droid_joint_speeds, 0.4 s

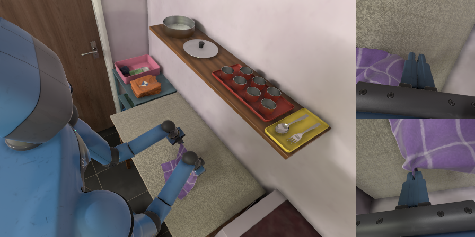R joints -24 16 91 -10 -83 24, 585 -30 124, 43 0 -90, 0 100 0, 2. L joints -5 11 97 -2 -82 -85, 598 182 123, 44 1 -90, 90 0 44, 5. Torso joints 746. Base. Camera 127 -370 1147, 41 52 -75, 83 -55 7

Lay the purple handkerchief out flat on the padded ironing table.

[0.07, 0.16, -0.39, 0.03, 0.20, -0.03, 1.00, -0.01, 0.17, -0.40, -0.01, 0.19, 0.01, 0.98, 0.000, 0.000, 0.000, 0.000]
